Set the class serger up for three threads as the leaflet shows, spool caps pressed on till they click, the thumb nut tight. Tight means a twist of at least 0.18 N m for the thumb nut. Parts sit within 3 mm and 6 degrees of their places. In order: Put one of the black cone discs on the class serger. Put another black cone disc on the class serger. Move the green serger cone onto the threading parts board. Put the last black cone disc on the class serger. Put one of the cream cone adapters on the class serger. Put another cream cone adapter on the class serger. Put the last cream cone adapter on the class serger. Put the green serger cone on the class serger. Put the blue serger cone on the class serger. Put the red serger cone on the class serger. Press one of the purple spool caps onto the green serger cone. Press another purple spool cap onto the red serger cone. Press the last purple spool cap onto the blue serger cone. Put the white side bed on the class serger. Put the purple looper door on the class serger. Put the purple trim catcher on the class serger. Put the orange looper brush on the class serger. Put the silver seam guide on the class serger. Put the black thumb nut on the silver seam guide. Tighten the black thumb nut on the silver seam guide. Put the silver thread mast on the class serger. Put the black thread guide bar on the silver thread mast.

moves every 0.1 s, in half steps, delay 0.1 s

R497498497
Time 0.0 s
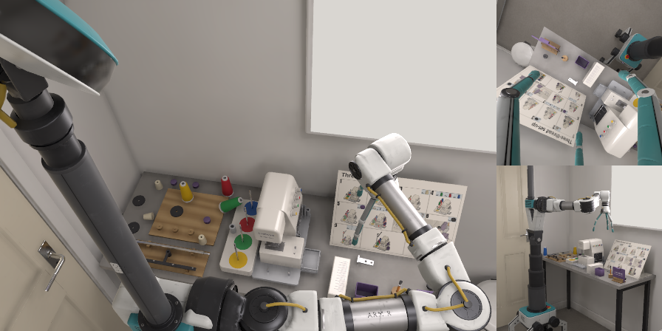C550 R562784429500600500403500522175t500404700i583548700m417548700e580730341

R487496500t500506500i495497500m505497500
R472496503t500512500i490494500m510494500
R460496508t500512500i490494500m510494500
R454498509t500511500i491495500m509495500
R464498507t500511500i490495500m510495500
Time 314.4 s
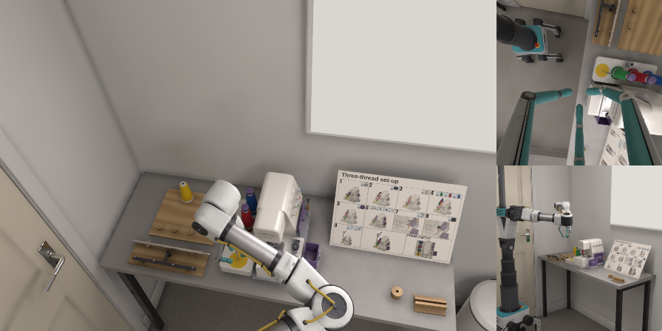C550 R459806418500600500555500584032t500477699i520511700m481512699e519758354

R432422545500430500500
R420436554500424500500e450428571
R415462557500422500500
R414478562500420500500
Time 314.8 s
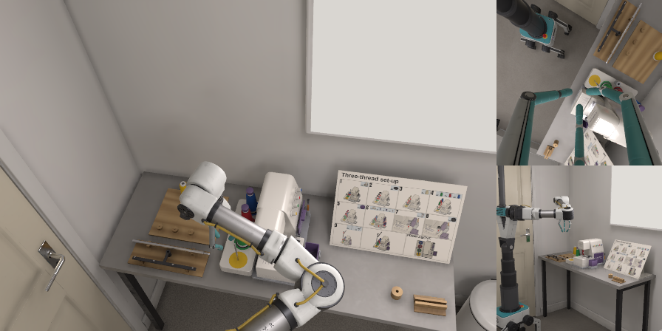C550 R450793425500600500521500598032t500477699i520511700m481512699e513746364

R417498558500420500500
R419510555500420500500
R421522549500420500500
R424528549502420501500e449490547
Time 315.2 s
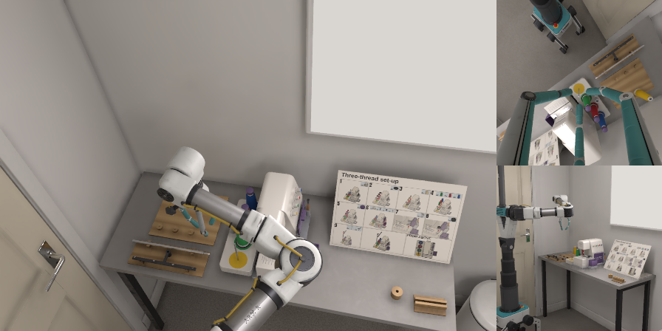C550 R436792435500600499476501597032t500477699i520511700m481512699e502743377

R428534544502420501500
R429538543503420500500
R432542540502418501500
R434546537502418501500
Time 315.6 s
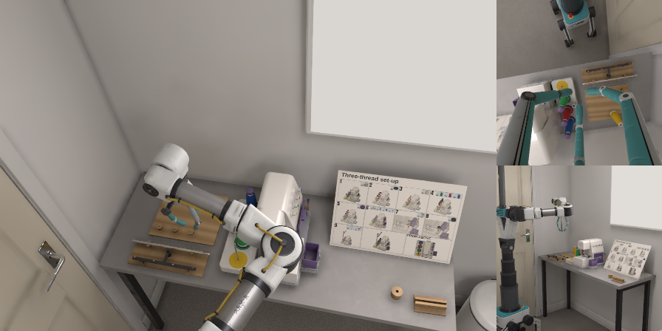C550 R424797443500600499435501576032t500477699i520511700m481512699e492743385

R437550536502420501500
R438552535502420501500
R441556532503420500500
R442560530501420498500e451524525
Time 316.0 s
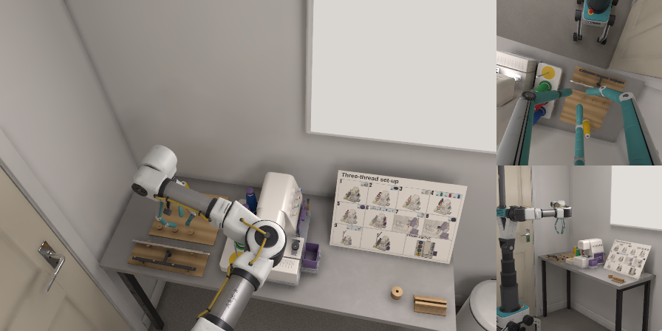C550 R414806450500600499408500539032t500477699i520511700m481512699e483747391

R443562529501420498500
R445564527500420500500
R445568527502420501500
R449572525502420501500
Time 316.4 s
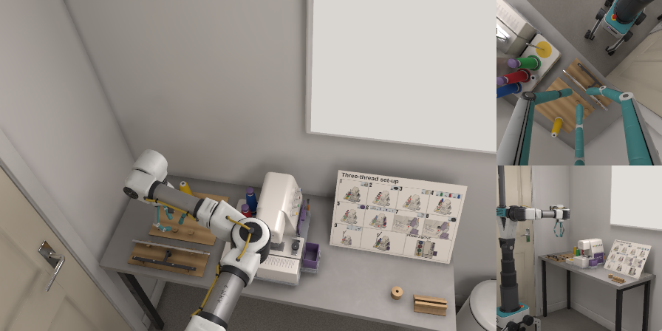C550 R405816455501600499400501494032t500477699i520511700m481512699e474751396

R451578522502418501500
R454582522502418501500
R455588520502418501500
R459592518502420501500
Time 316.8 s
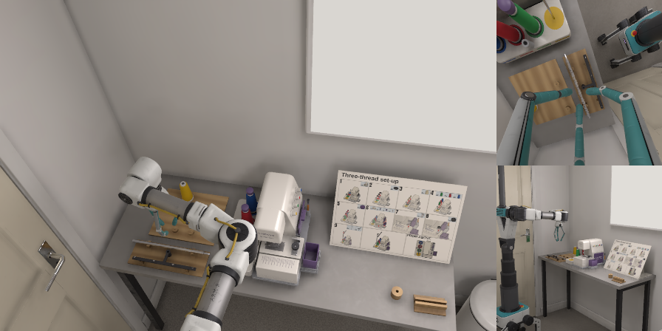C550 R397829459500600499413500450032t500477699i520511700m481512699e465758399

R465602515503420500500
R469610513503420500500
R476616511503424500500
R481616508502430501500
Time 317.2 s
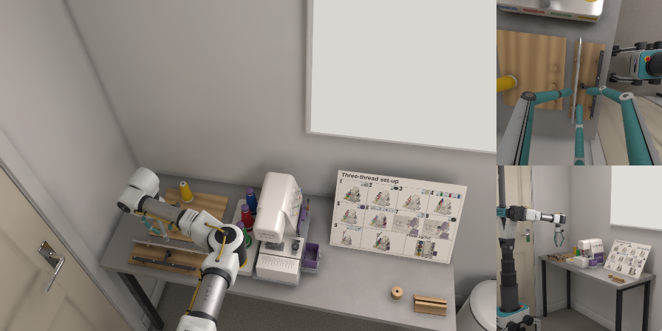C550 R391846463500600499445500417032t500477699i520511700m481512699e457766400

R487598503502448501500
R494574501502468501500
R497544497501484498500
hold
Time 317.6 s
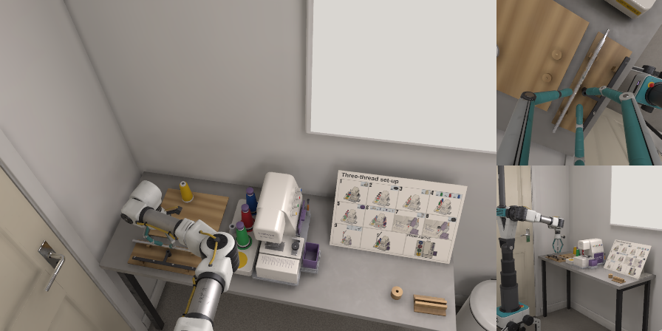C550 R388863464500600499475499403032t500477699i520511700m481512699e452774399

hold
hold
hold
R500512500502500501500
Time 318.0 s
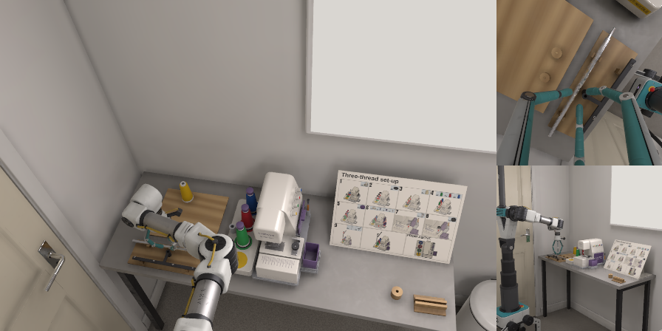C550 R388866464500600500477500403032t500477699i520511700m481512699e451775399

R499528502
R499540502
R497540503
R499530504
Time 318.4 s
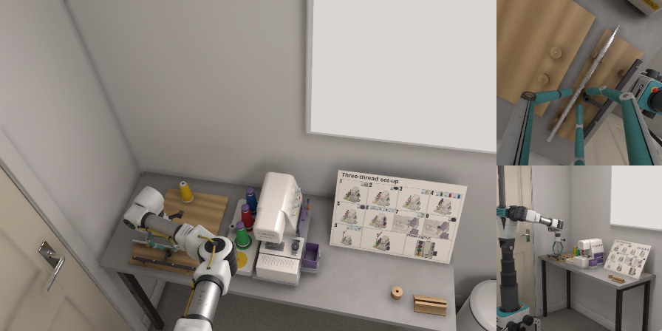C550 R389871464500600500477500403032t500477699i520511700m481512699e451777398

R501518508
R501506508
hold
hold
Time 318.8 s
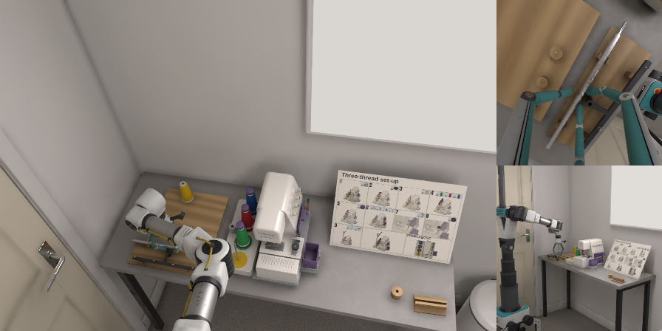C550 R389874466500600500477500403033t500477699i520512700m481512699e448780398

Rm499499501
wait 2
Rt500512500
hold
Rt500513499
Rt500514497
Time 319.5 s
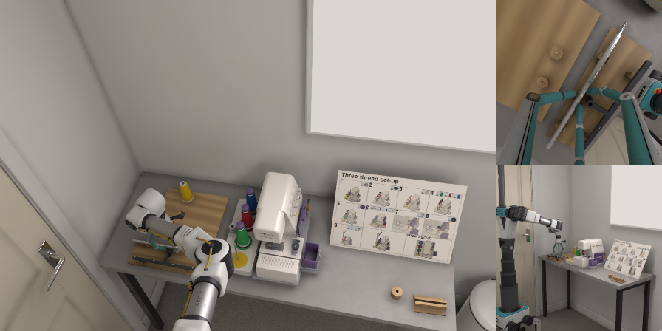C550 R389874466500600500477500403027t500487699i520512700m480512700e448780398

Rt500515496
Rt500516495
Rt500517494
hold
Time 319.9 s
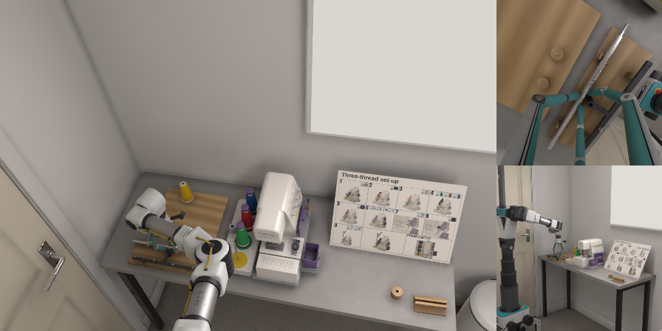C550 R389874466500600500477500403024t500495699i520515700m480515700e448780398

hold
Rt500506498
R498490496t500509496
R497472497t500512494
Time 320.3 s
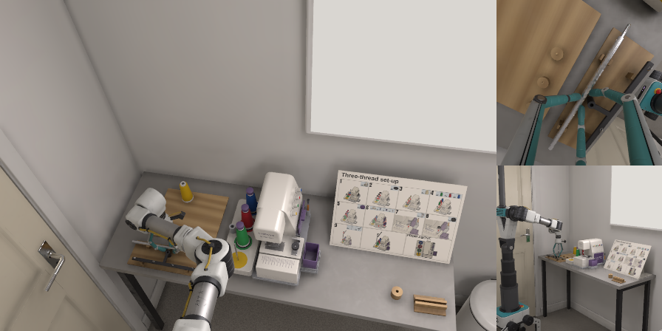C550 R389874466500600500477500403024t500497698i520517700m480517701e448780398

R501454498504498498500t500517492
R510440500509492495500t500519491e530464504
R523428503516484490500t500518492
R536416503525474485500
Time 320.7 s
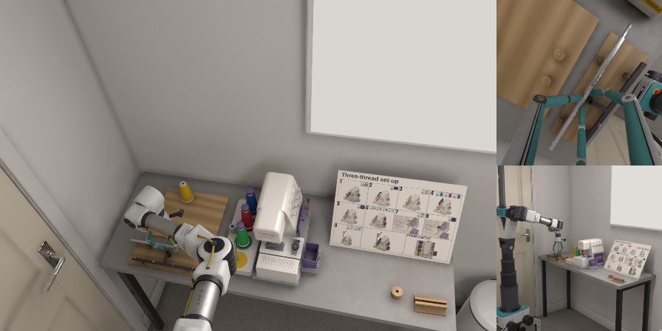C550 R389869466501600502479502402025t500500696i520519700m480519701e451777399

R543406504530468478500
R544404502534464474500
R540408502535464469500
R537412502535464466500
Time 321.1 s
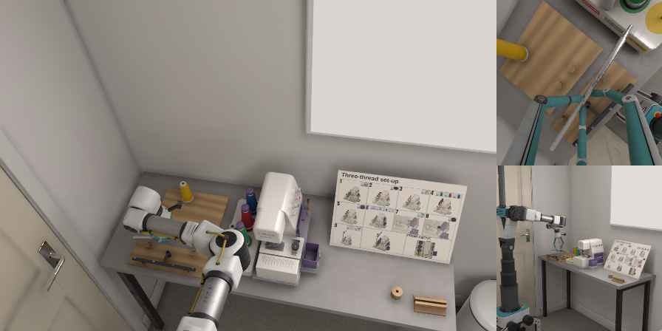C550 R397854468509598519496519402027t500502695i521521700m480521701e461768398

R536416501535464464500
R536420501533464462500
R534424499533466460500
R534426499531468458500
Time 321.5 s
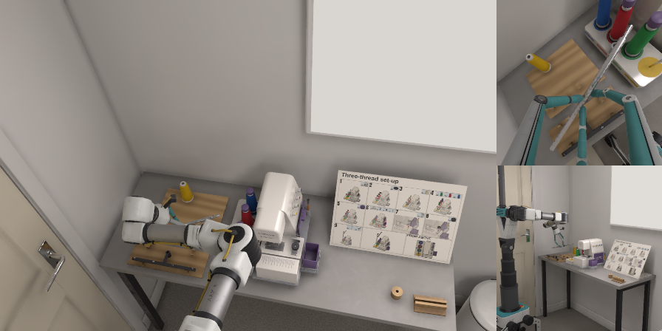C550 R404840470522589541522537410027t500502695i521521700m480521701e468760397

R534428499530470457500
R536430501529470454500e513454497
R537432499528472453500
R540434499528474450500
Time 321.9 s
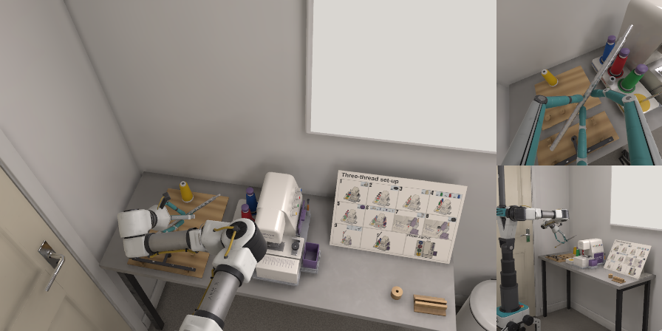C550 R411827472532573561547543423028t500502695i521521700m480521701e471753397

R544438500526478449500
R553440502526480449500
R562446504526482446500
R572456504526484446500
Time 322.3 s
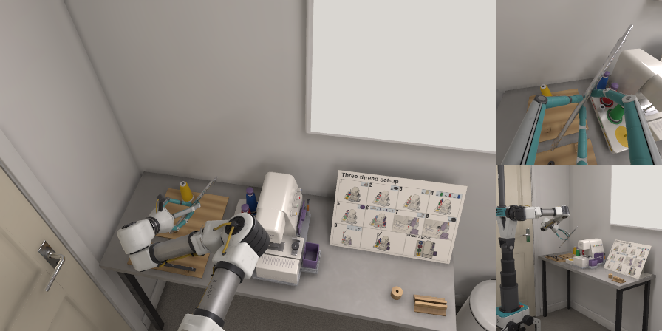C550 R419816473540552575569537438028t500502695i520521700m480521701e472746396

R581472504524486445500e524494489
R590490506524488445500e537524483
R593514509524490445500e546558478
R593542509523494446500e548600472
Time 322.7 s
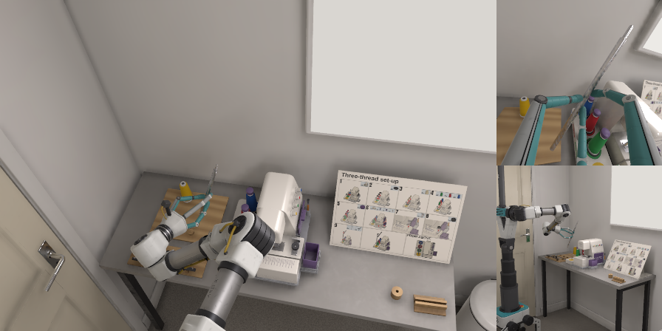C550 R432809475545527585583522449028t500502695i520521700m479521701e476744394

R576560508519496454500e538612472
R549566503515498466500e522608476
R521552499509498479500e508580484
R505530497504500488500e503546490
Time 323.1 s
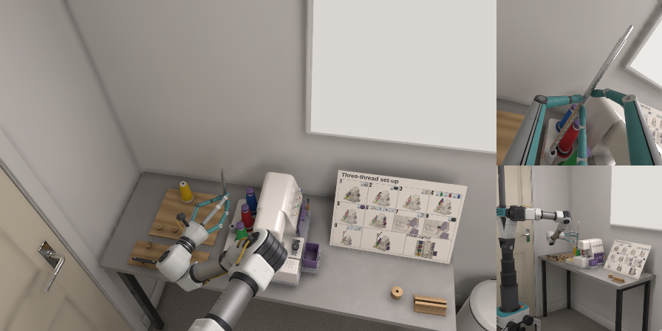C550 R446816477547505588588504453028t500502695i520521700m479521701e483761390

hold
R497500497501500498500
R497500497
hold
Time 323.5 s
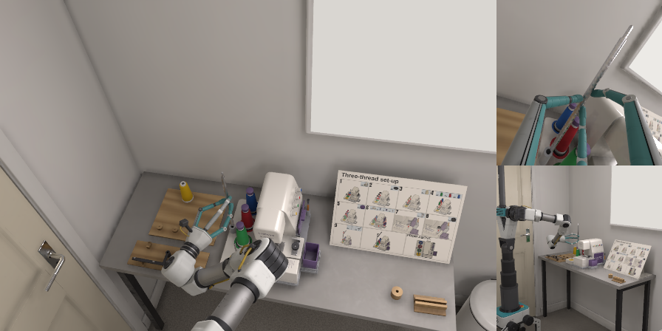C550 R447819477547501588588500453028t500502695i520521700m479521701e483766389

hold
hold
R496498499
R494502501498500499500e503510497
R493506502e501516496
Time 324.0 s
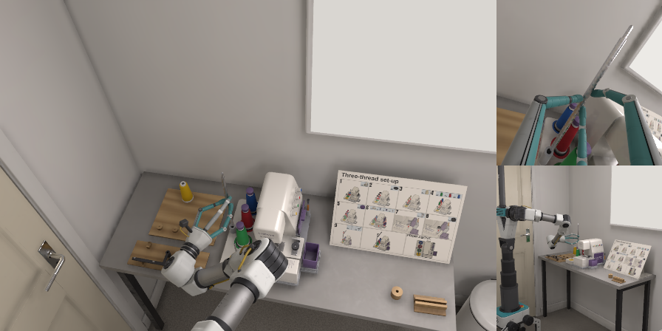C550 R447820477547501588588501453028t500502695i520521700m479521701e482767389

R493508502e503522493
R496508502e505524491
R496512499e505526491
R496512499e506526489
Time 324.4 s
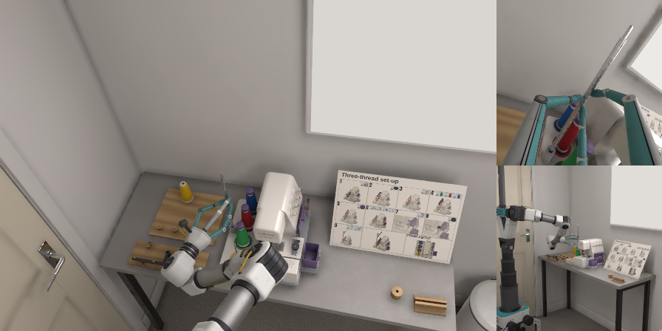C550 R446822478547501588588500453028t500502695i520521700m479521701e482770389

R497512497e503526490
R497512497501500498500e504526488
R498512499e503524490
R498514499e503526490
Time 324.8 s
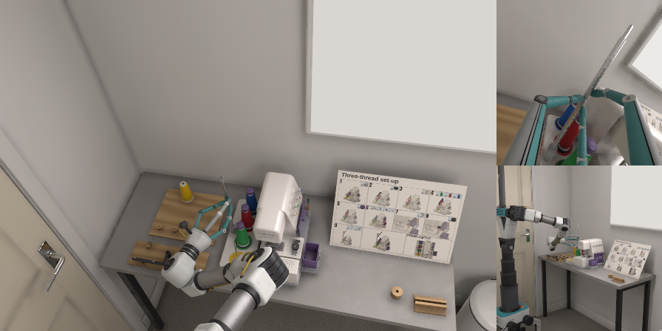C550 R446824478547501588588500453028t500502695i520521700m479521701e483774387

R498512499e506522489
R497512497e504524488
R497512497e504522488
R497512497e503518490
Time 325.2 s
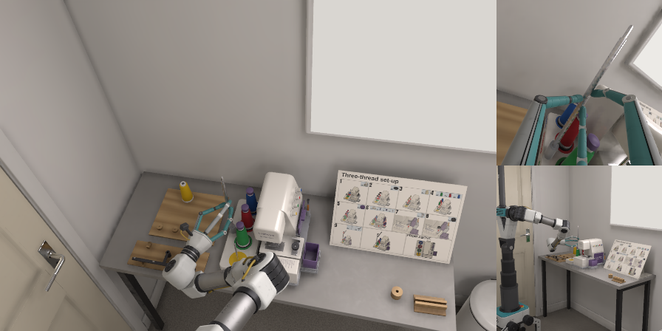C550 R446827478547501588588500453028t500502695i520521700m479521701e483778386

R500512497
R498512499
R497512497
R497512497
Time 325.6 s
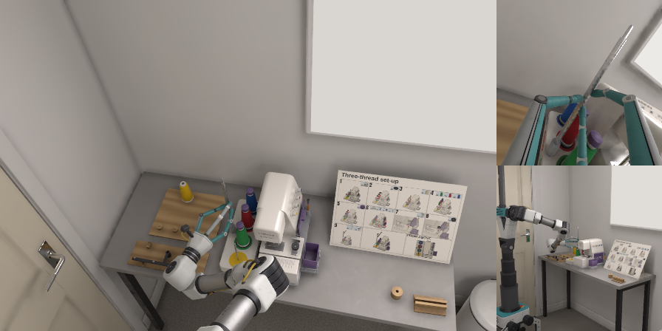C550 R446829478547501588588500453028t500502695i520521700m479521701e483781385

R497512497
R498512499
R498512499
R498510499
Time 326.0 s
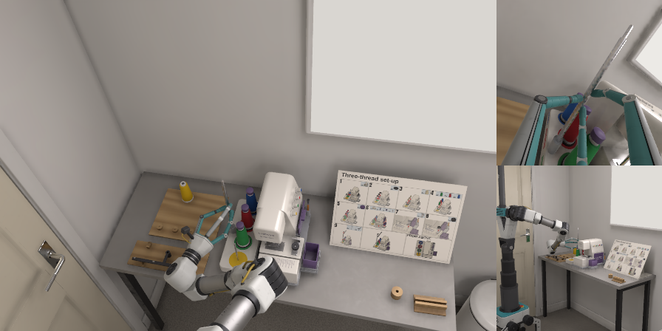C550 R446831478547501588588500453028t500502695i521521701m480521701e482782385

R497496497
hold
hold
hold
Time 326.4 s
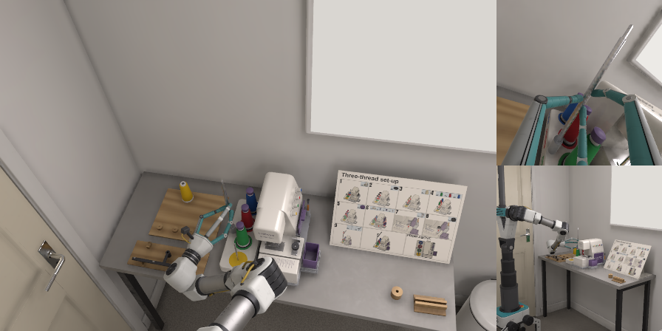C550 R446831478547501588588500453028t500503695i521521701m480521701e482782385

hold
hold
Rt500486505i509492498m497502500
Rt500486503i512490497m495503500
Rt500486502i514491496m494504500
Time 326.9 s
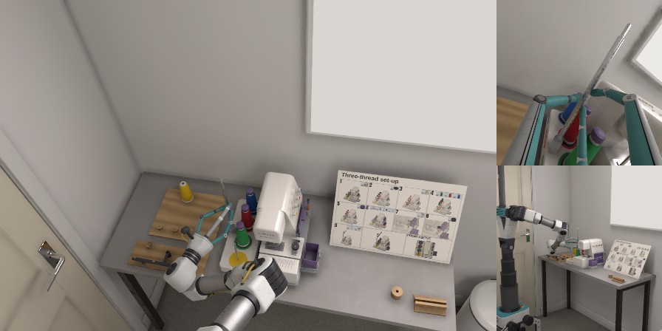C550 R446831478547501588588500453030t500495698i525516699m479521701e482782384

Rt500489500i512492497m499501500
Rt500487501i506494500m502499500
Rt500486501i498496503
Rt500490501i491500504
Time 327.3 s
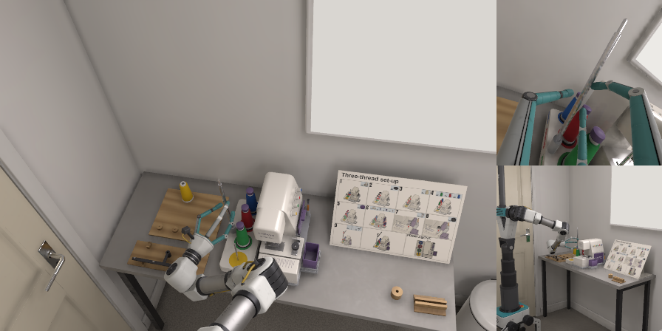C550 R447832478547501588588500453049t500478699i535513697m477523701e482782384

Ri488504503
Ri485506502
Ri485504500
Ri497499499m500499500
